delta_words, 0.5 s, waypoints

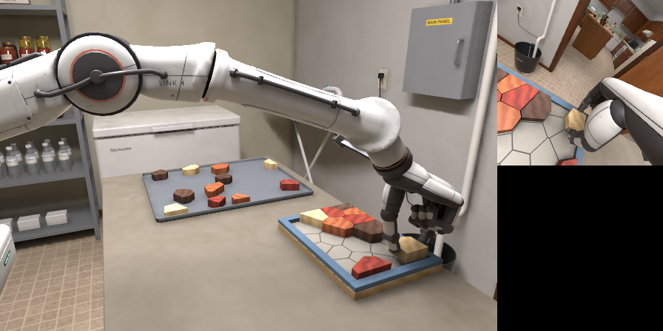R 321 383 642, 1 100 0, 95 -1 31, 30, tips 22 31 176, 22 101 178, 9 63 92, -14 60 82, -31 59 75. Base. Camera 1283, -1 32 95, 100 2 0

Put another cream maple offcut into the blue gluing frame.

R right 4 down 7 near 2 tipaway 0 close 15t500506499i501494499m500500500r500500500l501500500 B500500500
